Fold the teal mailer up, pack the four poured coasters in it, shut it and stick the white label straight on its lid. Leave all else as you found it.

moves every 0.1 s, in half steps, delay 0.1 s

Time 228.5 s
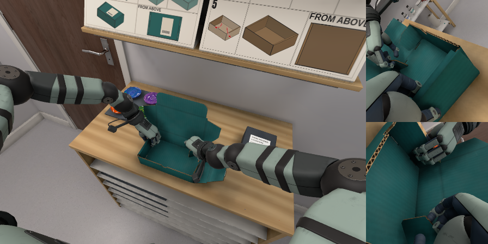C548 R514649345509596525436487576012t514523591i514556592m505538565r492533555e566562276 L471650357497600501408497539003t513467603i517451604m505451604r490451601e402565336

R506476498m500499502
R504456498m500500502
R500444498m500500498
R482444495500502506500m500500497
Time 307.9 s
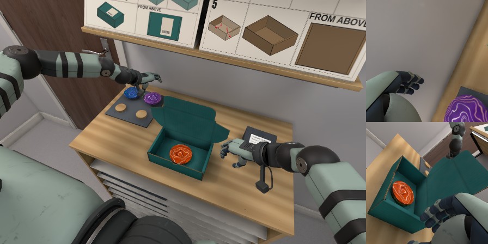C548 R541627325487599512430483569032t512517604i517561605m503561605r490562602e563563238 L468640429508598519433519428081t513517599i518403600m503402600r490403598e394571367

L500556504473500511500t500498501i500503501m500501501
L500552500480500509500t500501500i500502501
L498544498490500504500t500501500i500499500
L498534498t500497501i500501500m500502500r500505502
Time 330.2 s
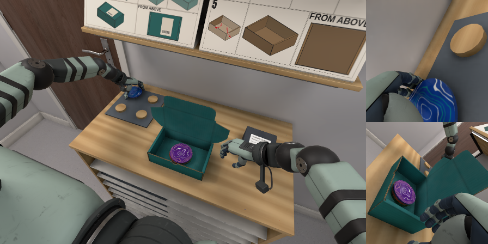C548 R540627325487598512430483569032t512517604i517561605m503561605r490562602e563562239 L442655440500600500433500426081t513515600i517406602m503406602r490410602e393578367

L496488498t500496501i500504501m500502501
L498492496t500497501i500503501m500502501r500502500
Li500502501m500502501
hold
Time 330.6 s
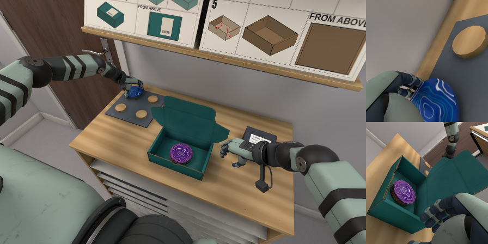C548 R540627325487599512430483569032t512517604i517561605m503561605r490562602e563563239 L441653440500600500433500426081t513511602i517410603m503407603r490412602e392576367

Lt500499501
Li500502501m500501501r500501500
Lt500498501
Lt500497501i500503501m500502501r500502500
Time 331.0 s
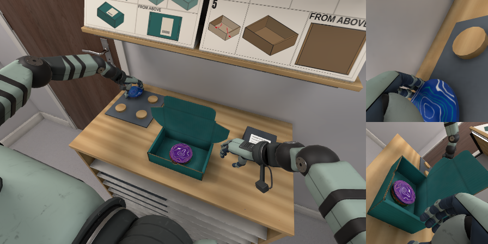C548 R540627325487598512430483569032t512517604i517561605m503561605r490562602e563563239 L442653440500600500433500426081t513512602i518409603m503409604r490413602e392576367

Lt500496502i500505502r500502500
Lt500497501
Lt500496501m500501500
L498500498
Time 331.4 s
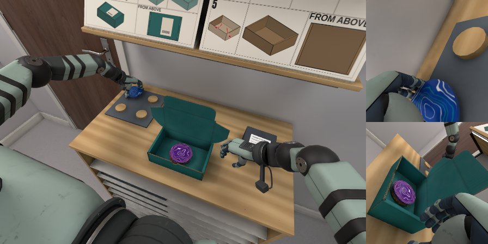C548 R540627325487598512430483569032t512517604i517561605m503561605r490562602e563563239 L442653440500600500433500426081t512512602i518410604m503410605r490415602e392576367

L498496498
L498488498
L498466498504500498500
L498438496512500495500
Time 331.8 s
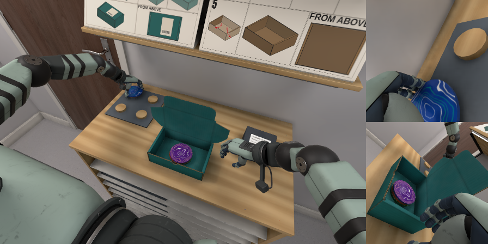C548 R540627326487599512430483569032t512517604i517561605m503561605r490562602e563563239 L442650440500600501433501426081t513510603i518410604m503411605r490414602e390574367

L496416496520500491500e436460497
L496412494525500489500
L496442494518500493500
L498478498
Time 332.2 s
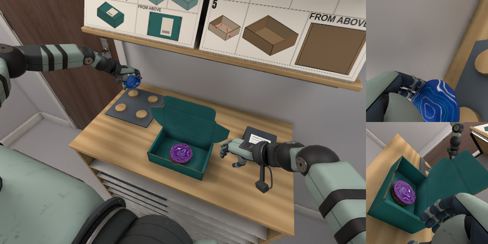C548 R540627325487598512430483569032t512517604i517561605m503561605r490562602e563563238 L441634440506599516433516427081t513510603i518410604m503411605r490414602e377566366

L500498500
hold
L500498490500502500500
L504494454498514500500
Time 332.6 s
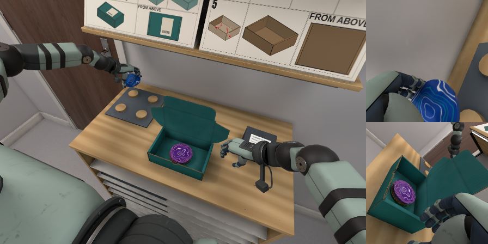C548 R541627326487599512430483569032t512517604i517561605m503561605r490562602e563562239 L442635440506599516433516428081t513510603i518410604m503411605r490414602e377566366

L510492417496526502500
L515492399494532504500
L517490395494534506500
L517492397494534506500e473486489
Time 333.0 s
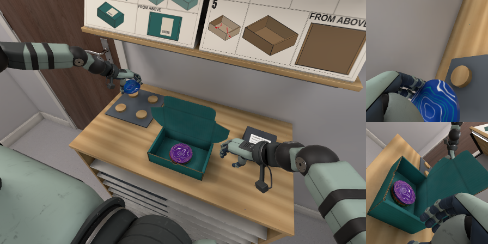C548 R540627325487598512430483569032t512517604i517561605m503561605r490562602e563563239 L445633420506599511418512444081t513510603i518410604m503411605r490414602e369561363

L517492399494534504500e473494489
L517492397494536504500
L517490397494536504500
L517490397494534504500t500498501i499505502r500502500
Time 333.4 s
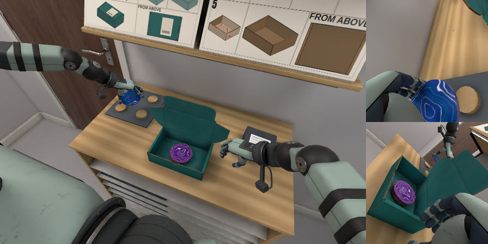C548 R540627325487599512430483569032t512517604i517561605m503561605r490562602e563562239 L448632398505600507406507466081t513510603i518410604m503411605r490414602e364559360

L519490397494534504500
L521492397494532504500
L525494399494532504500
L539494406494528504500i499503501
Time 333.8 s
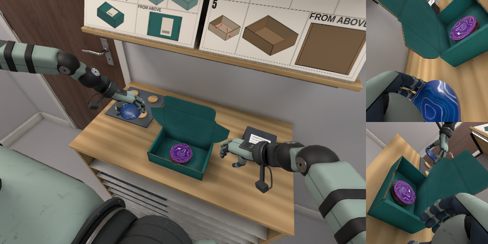C548 R540627325487599512430483569032t512517604i517561605m503561605r490562602e563562239 L453630376502600502401503490081t513513602i517411604m503411605r490416602e364556360

L554494413496524504500e553492517
L570494426498516502500e571496521
L581496438498510500500e585496520
L590496452498506500500e599494515
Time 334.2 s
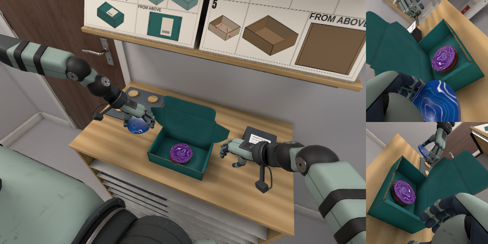C548 R540627325487599512430483569032t512517604i517561605m503561605r490562602e563562239 L467630360500600500400500503081t513513602i517410604m503411605r489416602e379554364

L594498457e601500511
L596498461
L594498463
L590504464
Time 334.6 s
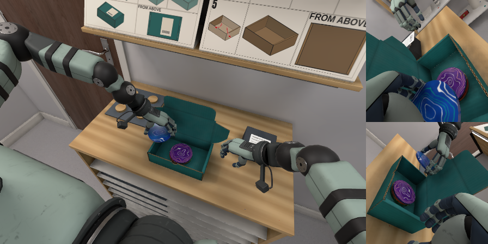C548 R541627325487598512430483569032t512517604i517561605m503561605r490562602e563562239 L488630352499600499400499504081t513513602i517410604m503411605r489416602e401553365

L586512466
L565536475
L539560486e552550493
L516570495e530556499
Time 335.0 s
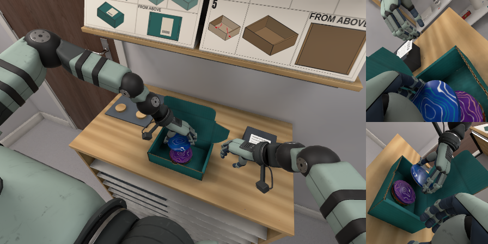C548 R541627325487598512430483569032t512517604i517561605m503561605r490562602e563562239 L503637346499600499400499504081t513513602i517410604m503411605r489416602e417559362

L502564502e514552501
L496550500e510536500
L496534498e506526500
L498516498
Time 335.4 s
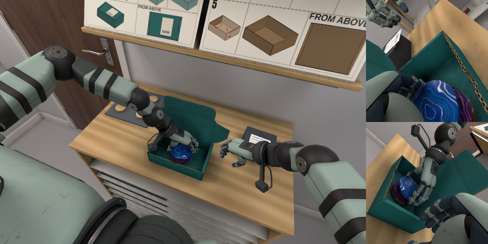C548 R540627325487599512430483569032t512517604i517561605m503561605r490562602e563563239 L504649347500600499400500504081t513513602i517410604m503411605r489416602e419567362

hold
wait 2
Lt499495501i501502501
hold
hold
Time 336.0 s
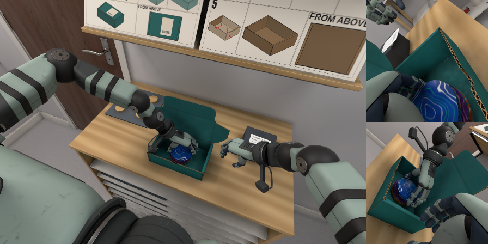C548 R540627325487598512430483569032t512517604i517561605m503561605r490562602e563562239 L504650347500600499400500504081t512512603i518410604m503411605r489416602e419568362

L496498500
hold
Lt500498500i499504501
hold
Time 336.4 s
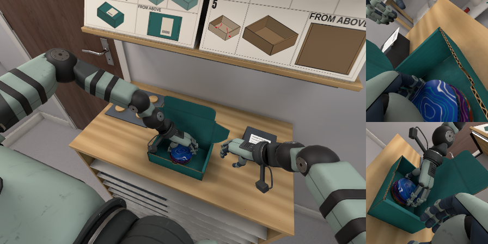C548 R540627325487598512430483569032t512517604i517561605m503561605r490562602e563562239 L504650347500600499400500504081t512510603i518410604m503411605r489415602e419568362

hold
Lt500499500i500501500r500501500
Lt499500500i501499500r500499500
Lt500501500i501498500m500499500
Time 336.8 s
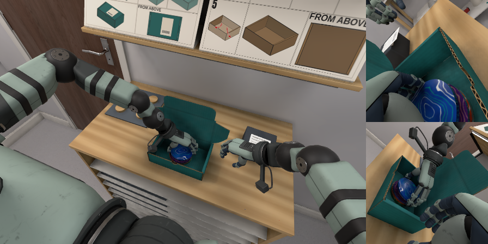C548 R540627325487598512430483569032t512517604i517561605m503561605r490562602e563562239 L504650347500600499400500504081t513511602i518410604m503411605r489415602e419568362

Lr500499500
Lt500501500i500499499m500498500r500499500
Lt500503500i500497498m500497499r500495500
Lt500505498i500492495m500494497r500492498
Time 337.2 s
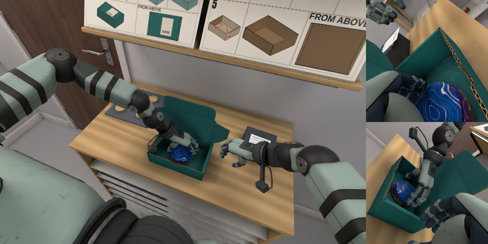C548 R540627325487598512430483569032t512517604i517561605m503561605r490562602e563562239 L504649347500600499400500504081t513512602i518410604m503409604r489413602e419568362

Lt500507496i500489493m500492495r500490496
Lt498507496i500489493m500492495r500491495
Lt499504497i500492494m500495497
Li500496496m500499499
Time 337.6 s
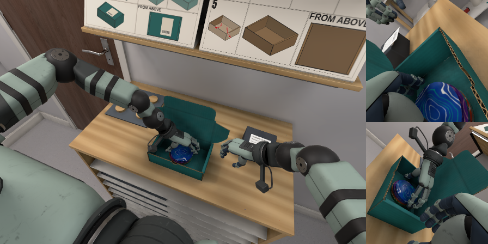C548 R540627325487598512430483569032t512517604i517561605m503561605r490562602e563562239 L504649347500600499400500504081t511520599i518401599m503400599r489402597e419568362

Lt501500499i500500498
Li500501500
Lt501500500
L498484498i500501501
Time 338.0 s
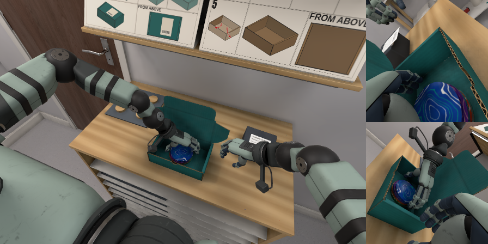C548 R540627325487598512430483569032t512517604i517561605m503561605r490562602e563562239 L504649347500600499400500504081t512520598i518401598m503401599r489401597e419568362

L498460498
L498442500
L498436500
L498450498
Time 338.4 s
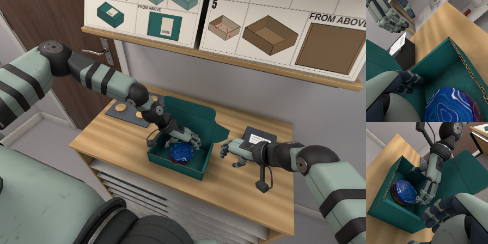C548 R540627325487598512430483569032t512517604i517561605m503561605r490562602e563562239 L504639347500600500400500504081t513520598i518401598m503401599r489401597e417560362

L498476498
hold
hold
hold
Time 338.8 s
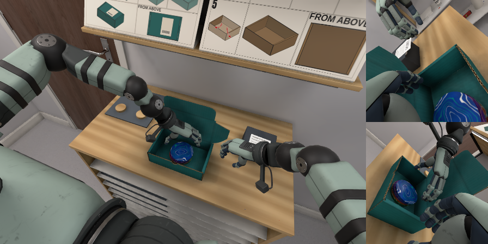C548 R540627325487598512430483569032t512517604i517561605m503561605r490562602e563562239 L504636347500600499400500504081t513520598i518401598m503401599r489401597e417558362

hold
Lt500498501i500503502m500501501
Lt500495503i500506504m500504503r500503502
Lt501492505i500508505m500508505r500506504
Lt503492504i500507504m500508505r500508505
Lt500494502r500507504
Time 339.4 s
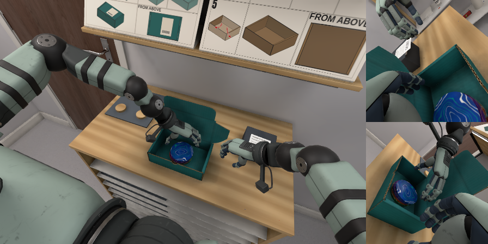C548 R540627325487598512430483569032t512517604i517561605m503561605r490562602e563562239 L504636347500600499400500504081t513515601i518407602m503406603r489404599e417558362

Lt499497501i500503501
hold
Lm500501500
hold
hold
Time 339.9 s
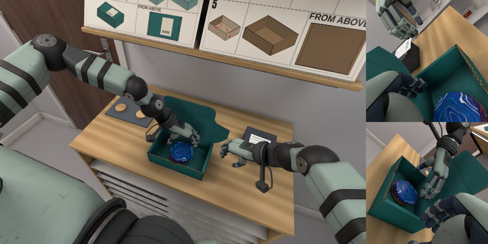C548 R540627325487598512430483569032t512517604i517561605m503561605r490562602e563562239 L504636347500600499400500504081t512510603i518411604m503410605r489410602e417558362

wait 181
R498498498498502502500m500501500 Lt500498501i500501501m500501500
R500494502490510508500t500496500i500504500m500504500r500504500 L496500498502496498500t500491501i500508501m500504500r500504500
R504490504483518515500t500493500i500507500m500507500r500507500 L494502496502494498500t500488501i500511501m500508500r500507500
R506488506481524519500t500490500i500510500m500510500r500510500 L494504496500494500500t500486500i500513500m500510500r500510500
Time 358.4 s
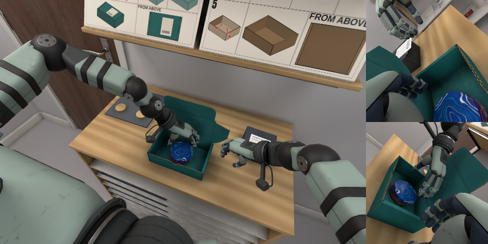C548 R541626326482598506436484575038t512515604i517565605m503565605r490565602e563561240 L503637346500600500400500502074t513503604i518418606m503414605r489414602e417558362

R506488506479526521500t500488500i500511500m500511500r500511500 L496506496500492500500t500488500i500511500m500511500r500511500
R506488506479524521500t500489500i500510500m500510500r500510500 L496504494500492500500t500489500i500511500m500511500r500511500
R506488506479524519500 L494504494500494500500i500511500m500511500r500511500
R506488506479524519500 L494504496500494500500t500493500i500505500m500512500r500511500
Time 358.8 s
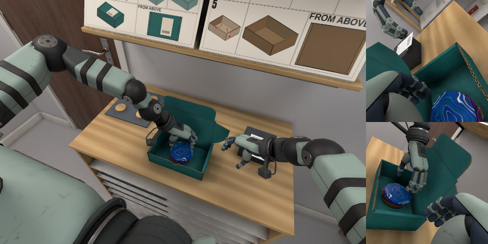C548 R543624327467594495453488587062t512502604i517577605m503576605r490577602e564559243 L503638346500600500400500496048t513490604i518432605m503428605r489427602e417559362

R504488504479524519500 L494504496500492500500t500495500i500504500m500505500r500505500
R506490504479524519500 L496504496500492500500i500502500m500505500r500505500
R506490504479524521500 L496504494500492500500t500497500i500503500m500501500r500503500
R506490504479526521500 L496504494502492500500t501488498i500508499m500504499
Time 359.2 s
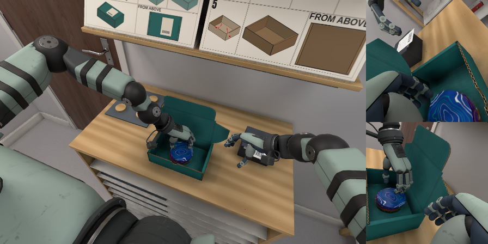C548 R544622328452587488471497596064t512501604i517577605m503577605r490578602e564558245 L502639345500600500400500491037t513485604i518436605m503435605r489434602e418559362

R506490504479526519500 L494504494502494498500t500501500i500501500m499500500
R506490504479524519500 L494504496500494498500t500502500i500499500m500501500
R504488504479524521500 L494504498500492500500
R504490504479524519500 L496504496500492500500i500498500
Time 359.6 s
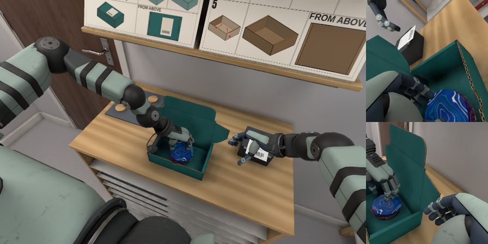C548 R545620329437576485488510599064t512501604i517577605m503577605r490578602e564558247 L502640345500600500401500485035t513484604i518437605m503436605r489435602e418560362

R506492504477524519500 L496506494500494500500e504510500
R506490504479524519500 L496518496500496500500e504524502
R504490504479524519500 L496530498e504528502
R504492504477524519500 L496532500
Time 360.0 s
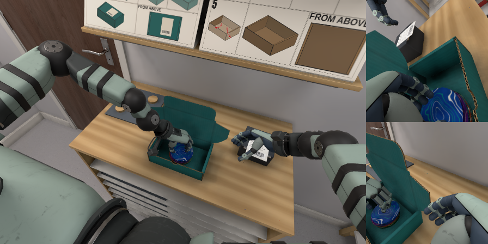C548 R547618330424564486504526597064t512501604i517577605m503577605r490578602e564558248 L502644344500600500402500482036t513485604i518437605m503436605r489435602e419564362

R502492504477524519500 L496526498
R502492502477524517500 L498522498
R502492502477524517500 L498520498
R502492504475522517500 L496516498
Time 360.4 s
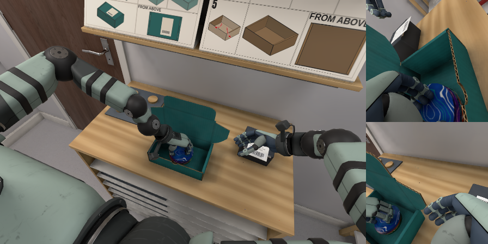C548 R547616331414550490516543589064t512501604i517577605m503577605r490578602e564558249 L502648344501600500402501482037t512486604i518437605m503436605r489435602e420566362

R504492506475522517500
R504494508475524517500
R502494506475524517500 Lt501499501i500499501
R502494504475522517500 Lt501498501i500498501
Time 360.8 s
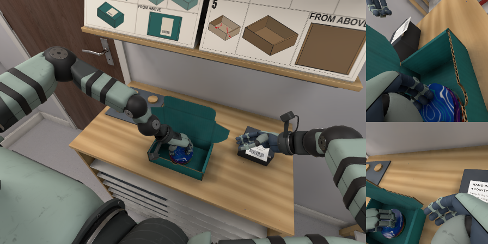C548 R548614333407537498523562575064t512501604i517577605m503577605r490578602e564557251 L502648344501600500402501482037t512486604i517438605m503437605r489435602e420566362

R500492504473520515500
R500494506473522515500
R500494508473522515500
R500494506473520515500 Lt501498500i501497500
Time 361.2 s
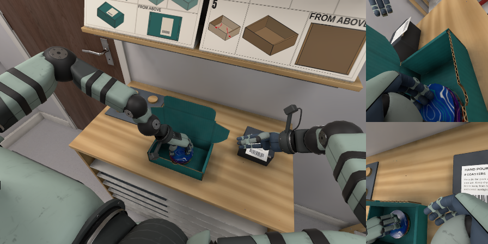C548 R548613334404526506525578557064t512501604i517577605m503577605r490578602e564557254 L502648344501600500402501482036t512486605i517437605m503436605r489435602e420566362

R500494506473520515500
R500494506473520515500 Lt501497500
R498494506473520515500 Li500497500
R498494506471520515500
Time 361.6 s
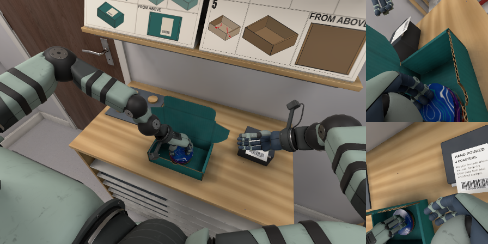C548 R549611336403517517522591536064t512501604i517577605m503577605r490578602e564556257 L502648344500600500402500482037t512486605i518436605m503436605r489435602e420566362

R498494506471520515500
R498496506471520513500
R498496506471520513500
R496494506471518515500
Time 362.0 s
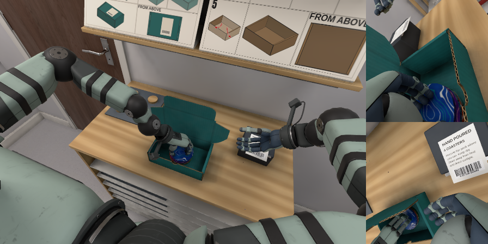C548 R549610338405512528516598511064t512501604i517577605m503577605r490578602e563555260 L502648344500600500402500482037t512486604i518436605m503436605r489435602e420566362

R496494506471518515500
R496494506471518515500 Lt501497500i500499501
R496494506471518515500
R496496508469518514500
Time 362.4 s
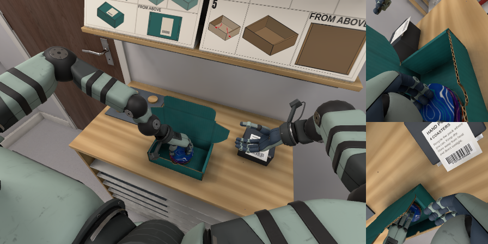C548 R548609339408508539504599488064t512501604i517577605m503577605r490578602e562554265 L502648344500600500402500482037t512486604i518436605m503436605r489435602e420566362

R496496508469516514500
R494496508469516516500
R494496506469518516500
R496494506471516513500
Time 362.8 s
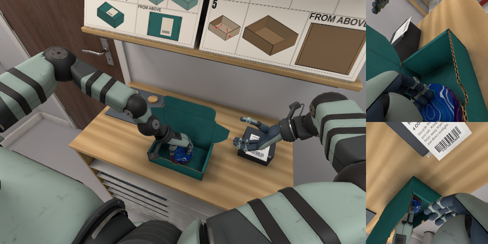C548 R548608341413509548490593465064t512501604i517577605m503577605r490578602e561553271 L502648344501600500402501482037t512485604i518436606m503436605r489435602e420566362

R496494506473514513500 Lt502496500
R496498506482510509500 Li500499500
hold
R498500498498500500500
